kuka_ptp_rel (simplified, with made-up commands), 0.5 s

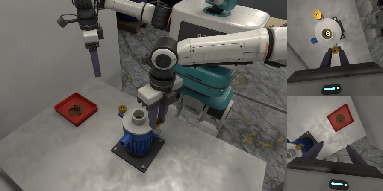R joints 115 69 -94 112 -74 105 82, 388 -336 268, 0 0 -100, -62 -79 0, 100. L joints 122 9 -115 86 -56 76 141, 452 11 228, 0 0 -100, -97 26 0, 27. Torso joints 346. Base. Camera 785 188 708, -59 -41 -69, -59 81 2

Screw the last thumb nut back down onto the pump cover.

L: PTP_REL {A1 -0.96, A2 -0.06, A3 -0.70, A4 0.60, A5 -0.87, A6 -1.33, A7 0.40}
L: GRIP(0.3)
